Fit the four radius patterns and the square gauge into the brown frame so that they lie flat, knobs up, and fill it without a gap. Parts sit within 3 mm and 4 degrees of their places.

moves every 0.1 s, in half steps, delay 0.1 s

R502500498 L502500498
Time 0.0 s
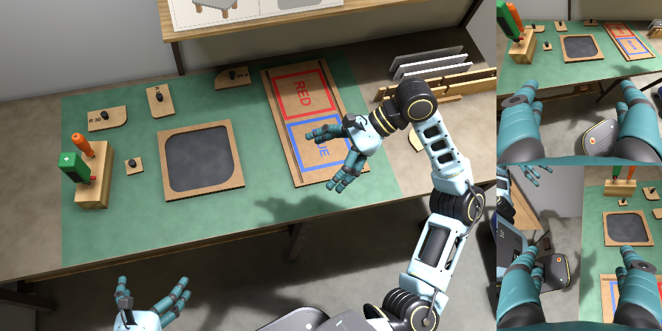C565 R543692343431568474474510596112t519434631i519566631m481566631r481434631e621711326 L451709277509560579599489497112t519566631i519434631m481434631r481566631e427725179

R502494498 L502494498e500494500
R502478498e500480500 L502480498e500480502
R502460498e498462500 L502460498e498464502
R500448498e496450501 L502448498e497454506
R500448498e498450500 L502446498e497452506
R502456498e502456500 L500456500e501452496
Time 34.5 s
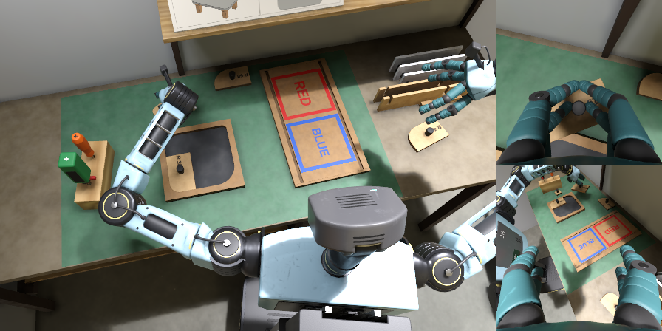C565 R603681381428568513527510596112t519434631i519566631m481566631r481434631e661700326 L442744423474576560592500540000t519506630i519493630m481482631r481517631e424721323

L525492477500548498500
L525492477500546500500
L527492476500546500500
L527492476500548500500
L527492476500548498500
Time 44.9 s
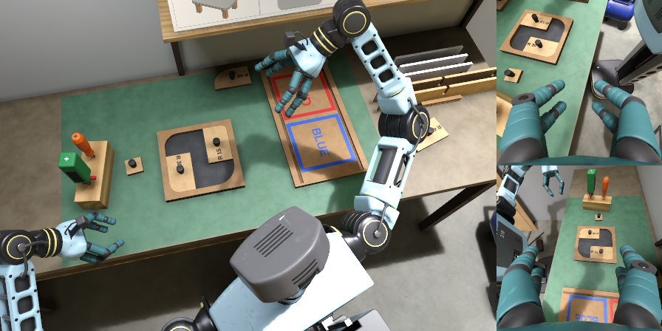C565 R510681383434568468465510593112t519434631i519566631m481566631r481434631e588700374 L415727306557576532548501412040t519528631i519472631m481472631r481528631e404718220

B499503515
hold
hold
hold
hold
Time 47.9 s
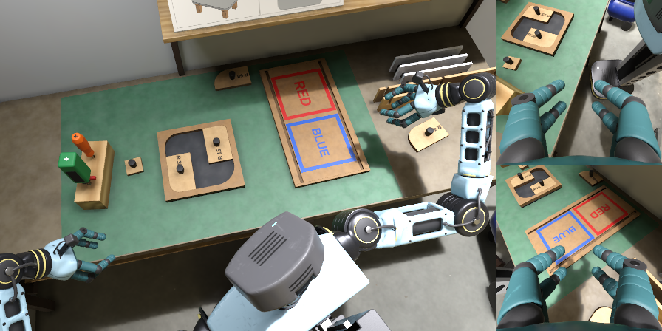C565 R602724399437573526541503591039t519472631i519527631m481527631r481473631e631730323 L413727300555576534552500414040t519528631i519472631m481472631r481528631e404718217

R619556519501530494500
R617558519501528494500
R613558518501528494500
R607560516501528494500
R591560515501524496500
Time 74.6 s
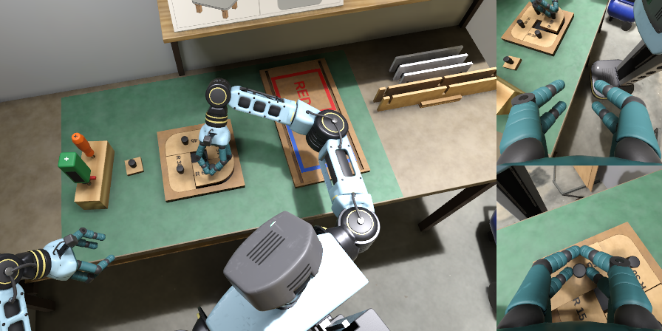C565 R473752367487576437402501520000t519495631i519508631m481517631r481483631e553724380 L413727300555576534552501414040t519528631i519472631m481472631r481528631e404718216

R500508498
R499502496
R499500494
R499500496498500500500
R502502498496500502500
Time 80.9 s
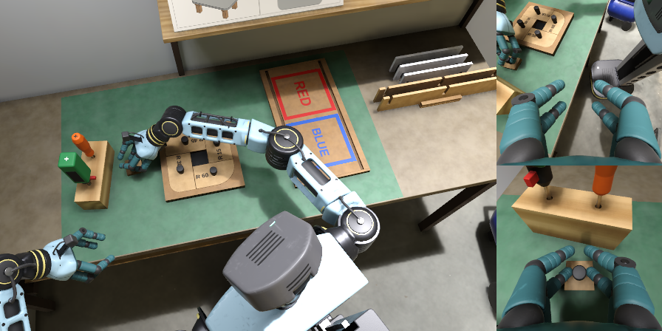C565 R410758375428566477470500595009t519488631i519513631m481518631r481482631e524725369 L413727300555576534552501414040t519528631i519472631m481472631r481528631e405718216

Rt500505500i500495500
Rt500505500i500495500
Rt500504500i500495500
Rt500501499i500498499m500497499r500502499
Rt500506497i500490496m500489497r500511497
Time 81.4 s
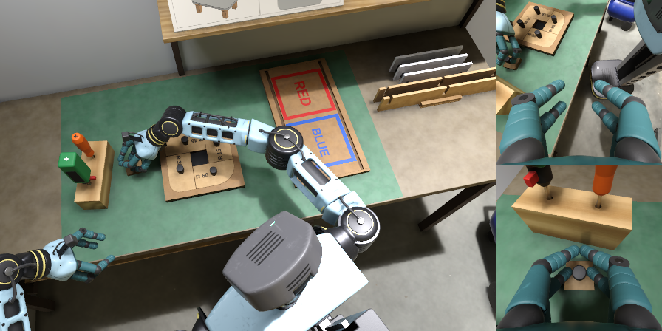C565 R410758375428566477470500595000t519494631i519507631m481518631r481482630e524725369 L413727300555576534552500414040t519528631i519472631m481472631r481528631e405718216

Rt500502500i500497500m500495500r500504501
Rt500501500i500498499m500499500r500501500
Rt500503499i500495498m500497499r500503499
Rt500503498m500496498r500503498
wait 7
Rt500502499i500496498
hold
hold
hold
hold
hold
hold
Rt500502499
hold
hold
hold
hold
hold
hold
Ri500497498
R504496499t500502499
R504488499
R502474500
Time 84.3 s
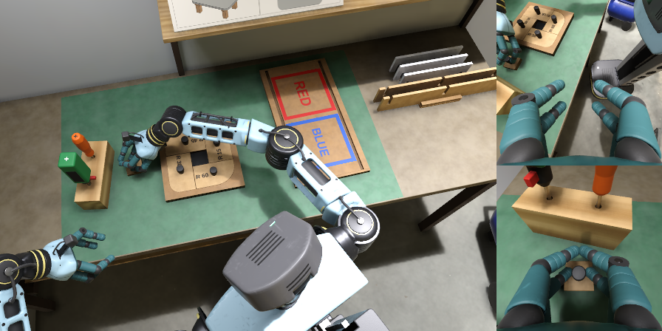C565 R410758375428566477470500595000t519494630i519507630m481516631r481482630e524724369 L413727300555576534552500414040t519528631i519472631m481472631r481528631e405718216

R502456498e496474499
R502440498
R504432498
R504442499
R504464499
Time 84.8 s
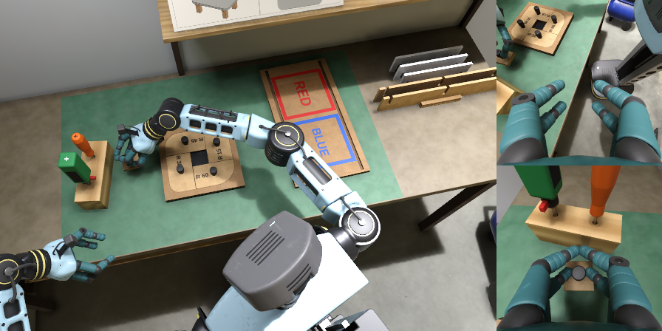C565 R410746375428566477470500595000t519494630i519507630m481516631r481482630e523718368 L413727300555576534552501414040t519528631i519472631m481472631r481528631e405718216

hold
hold
hold
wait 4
R508484501
R516468502498502500500
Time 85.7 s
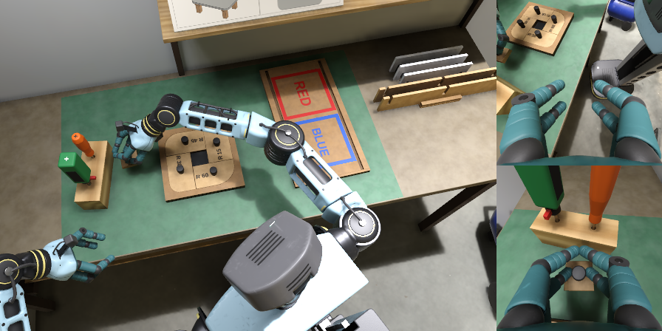C565 R410744375428566477470500595000t519494630i519507630m481516631r481482630e523717368 L413727300555576534552500414040t519528631i519472631m481472631r481528631e405718216

R547460506496502502500
R580464510493504505500e587490549
R607474514491504505500 Le499502504
R619482517489504506500
R621490517489504506500
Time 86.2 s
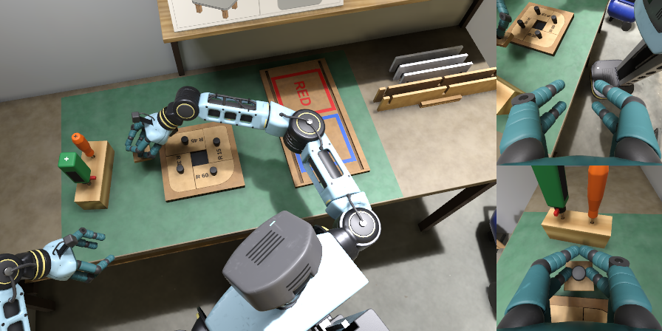C565 R426737377425562477473503596000t519494630i519507630m481516631r481482630e542716378 L413727300555576534552501414040t519528631i519472631m481472631r481528631e405718216

R621494517489504507500e625518528
R623502514489504507500e625516516 Le498500502
R621508515489504506500
R615524513489504506500
R601538513491502505500
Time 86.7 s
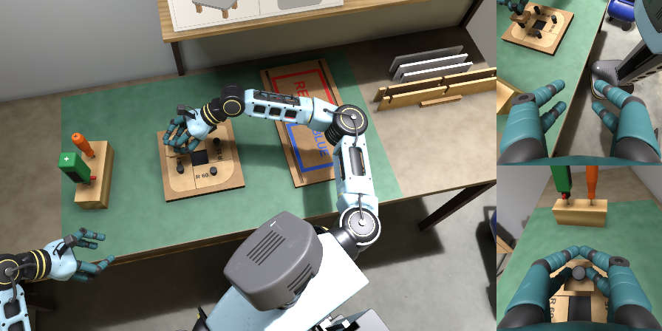C565 R451738381421556476477509597000t519494630i519507630m481516631r481482630e569720381 L413727300556576534552501414040t519528631i519472631m481472631r481528631e405718216

R574554509492500503500
R545562504
R520554501
R508540501
R502520500500500500500
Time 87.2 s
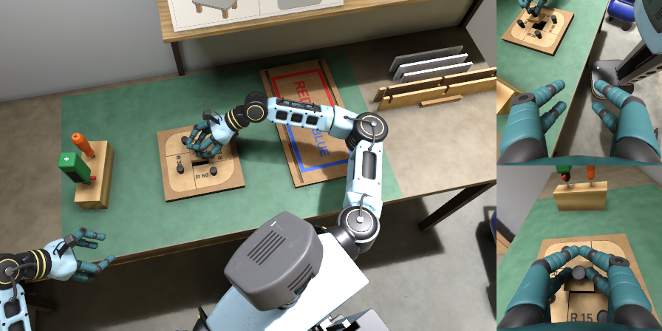C565 R461749382420554474477512597000t519494630i519507630m481516631r481482630e579726379 L413727300555576534552500414040t519528631i519472631m481472631r481528631e405718216

hold
hold
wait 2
R502504500
R500508500
R500512500
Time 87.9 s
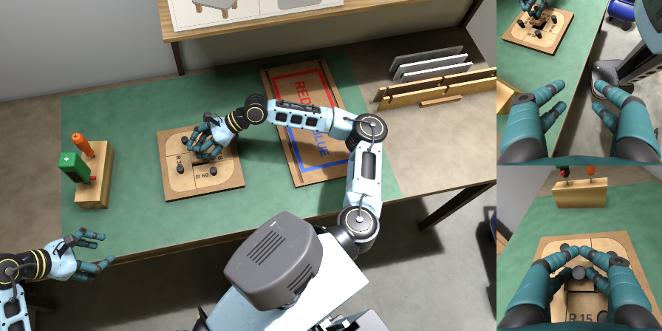C565 R461750382420554474477512597000t519494630i519507630m481516631r481482630e579727379 L413727300555576534552501414040t519528631i519472631m481472631r481528631e405718216

R502512500
R502508500500502500500
R504504501
R504502503
R505502505
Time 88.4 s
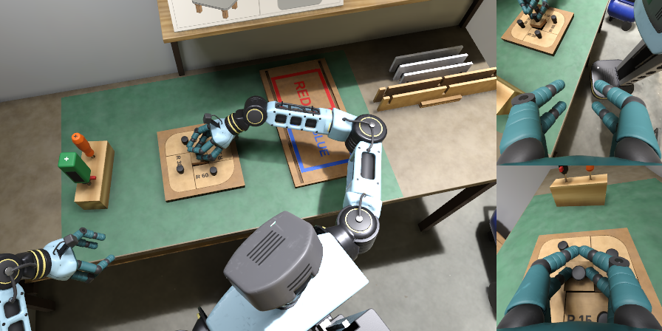C565 R461753383420554475478512597000t519494630i519507630m481516631r481482630e579728379 L413727300555576534552501414040t519528631i519472631m481472631r481528631e405718216

R502502504504500499500
R502502500508500497500
R499506496513500490500
R497512492518500486500e483474506
R495514491520500485500 Le498500502
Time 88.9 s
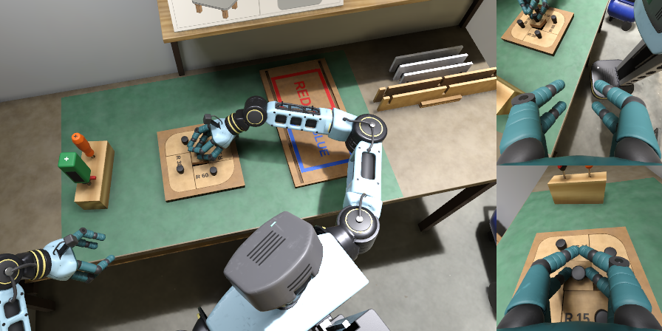C565 R461754383421558478478508597000t519494630i519507630m481516630r481482631e578726380 L413727300555576534552501414040t519528631i519472631m481472631r481528631e404718216

R496512488518500486500
R497508490513500490500
R499508494
hold
hold
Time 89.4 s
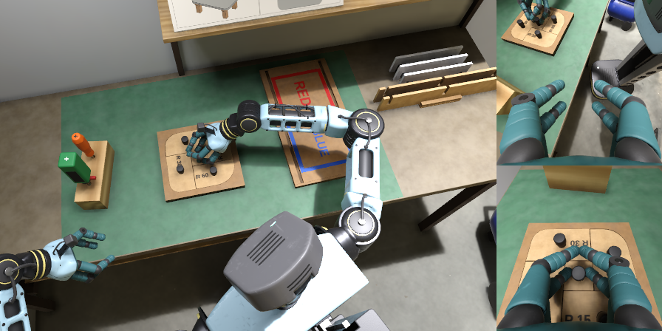C565 R459757382426566484479500598000t519494630i519507630m481516630r481482631e576722380 L413727300555576534552501414040t519528631i519472631m481472631r481528631e405718216

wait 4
Rt500499499i500500499m500499499r500503499
Rt500491500i500508500m500502500r500499500
Rt500484501i500515501m500506501r500497501
Rt500485501i500516501m500506501r500496501
Ri500511501
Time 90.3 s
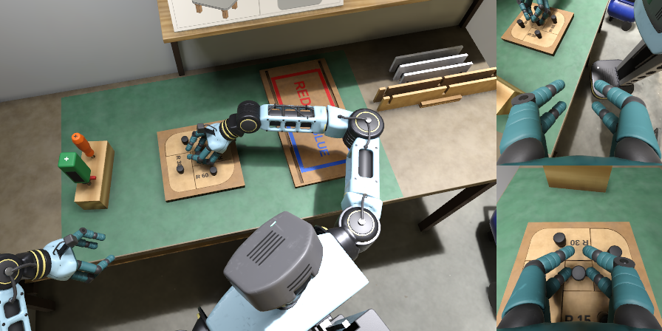C565 R460757382426566484479500598021t519480631i519518631m481520631r481480631e576722380 L413727300555576534552500414040t519528631i519472631m481472631r481528631e405718216

hold
hold
Rt500498500i500502500m500503500r500497500
R502488498t500495500i500505500m500506500r500494500
R502474498
R504446498
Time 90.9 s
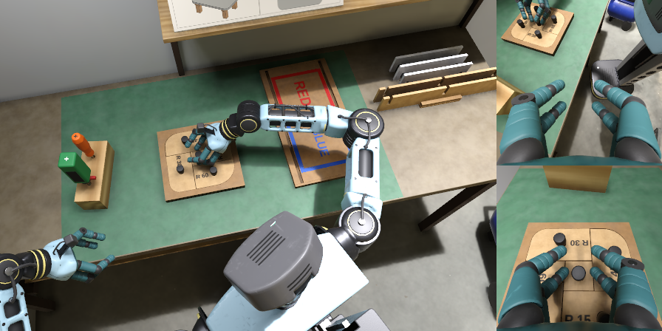C565 R460755382426566484479500598037t519473631i519526631m481526631r481474631e576722380 L413727300555576534552500414040t519528631i519472631m481472631r481528631e405718216

R506420497
R513406492
R522400485
R539410475
R554422465
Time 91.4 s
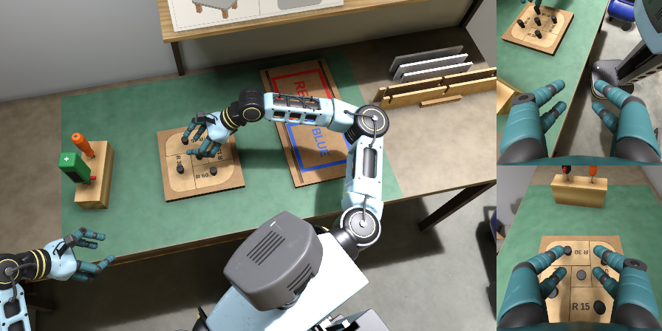C565 R463737379426566485479499598040t519472631i519528631m481528631r481472631e578716380 L413727300555576534552500414040t519528631i519472631m481472631r481528631e405718216

R559440460
R556454463
R545472470
R532482480
R519492488
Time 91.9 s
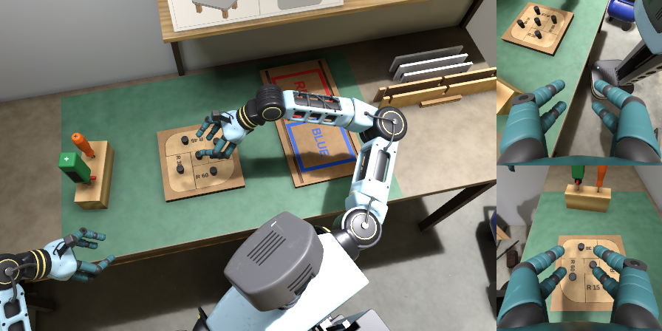C565 R473727372426566485479499598040t519472631i519528631m481528631r481472631e587713377 L413727300555576534551500414040t519528631i519472631m481472631r481528631e404718216

R509496493
hold
hold
hold
hold
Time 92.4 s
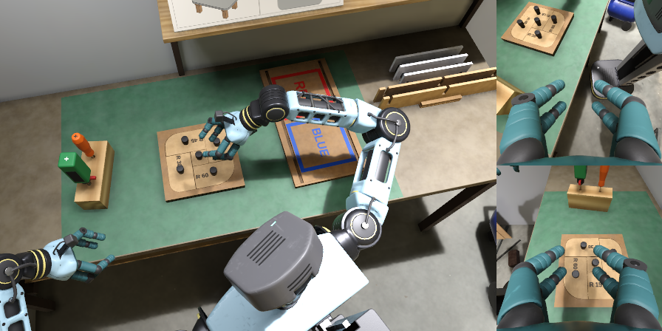C565 R474727372426566484479500598040t519472631i519528631m481528631r481472631e588713377 L413727300555576534552500414040t519528631i519472631m481472631r481528631e404718216

hold
hold
hold
hold
hold
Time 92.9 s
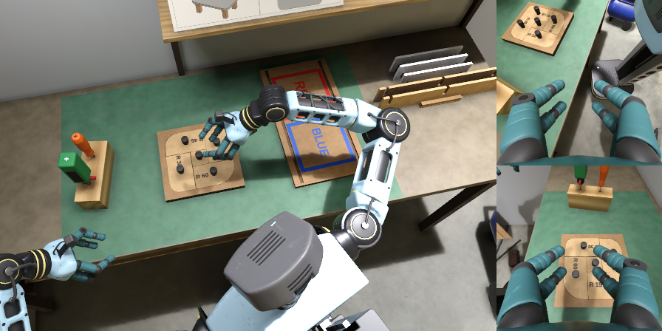C565 R474727372426566484479500598040t519472631i519528631m481528631r481472631e588713377 L413727300555576534552501414040t519528631i519472631m481472631r481528631e404718216

done
